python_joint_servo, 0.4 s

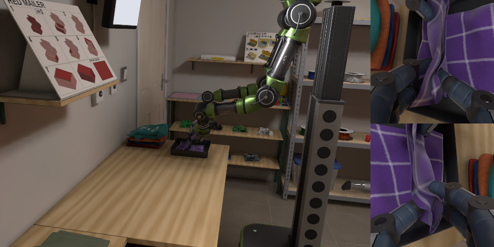R joints -6 9 71 19 -83 -14, 570 -84 90, 55 43 -72, 79 1 61, 0, tips 0 -5 147, 12 5 148, -12 5 147. L joints -12 10 66 26 -79 -14, 561 7 89, 52 -54 -66, -79 -1 -61, 0, tips 0 6 146, 12 -4 147, -12 -4 148. Torso joints 798. Base. Camera 302 1810 678, 16 -95 -27, -98 -18 4
right.servo_j([-0.102, 0.153, 1.232, 0.333, -1.452, -0.238])
right.gripper.move(0.000)
right.move_thumb(0.000, -0.005, 0.147)
right.move_index(0.012, 0.005, 0.148)
right.move_middle(-0.012, 0.005, 0.147)
left.servo_j([-0.215, 0.183, 1.149, 0.462, -1.373, -0.241])
left.gripper.move(0.000)
left.move_thumb(0.000, 0.006, 0.146)
left.move_index(0.012, -0.004, 0.147)
left.move_middle(-0.012, -0.004, 0.148)
torso.move(0.798)
base.move(0.000, 0.000, 0.000)

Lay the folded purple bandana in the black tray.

right.servo_j([-0.104, 0.142, 1.196, 0.338, -1.438, -0.242])
right.move_thumb(0.000, 0.020, 0.131)
right.move_index(0.012, -0.015, 0.137)
right.move_middle(-0.012, -0.016, 0.137)
left.servo_j([-0.222, 0.170, 1.115, 0.468, -1.355, -0.244])
left.move_thumb(0.000, -0.017, 0.132)
left.move_index(0.012, 0.013, 0.138)
left.move_middle(-0.012, 0.017, 0.137)
